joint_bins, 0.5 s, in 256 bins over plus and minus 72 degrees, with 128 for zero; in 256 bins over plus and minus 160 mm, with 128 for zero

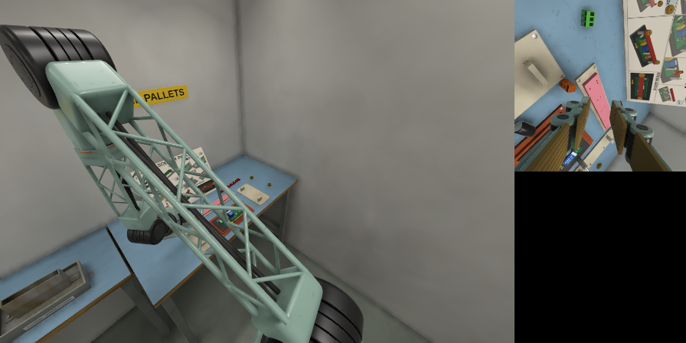R joints -10 49 133 -114 54 74, 715 -136 97, 43 -68 -60, 58 -30 76, 34. Torso joints 155. Base. Camera 39 144 803, 55 -62 -56, -75 -66 0

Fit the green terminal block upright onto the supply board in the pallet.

125 136 132 105 147 76 50 128 128 128 128
